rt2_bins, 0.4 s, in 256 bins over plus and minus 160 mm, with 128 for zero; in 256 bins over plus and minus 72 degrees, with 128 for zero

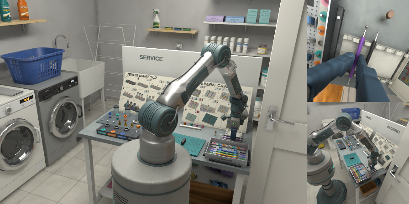R 646 20 26, 5 3 -100, 86 50 6, 9. Base. Camera -596 -723 786, 59 71 -37, 77 -63 2

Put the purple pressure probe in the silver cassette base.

0 128 128 120 128 128 128 228 128 128 128
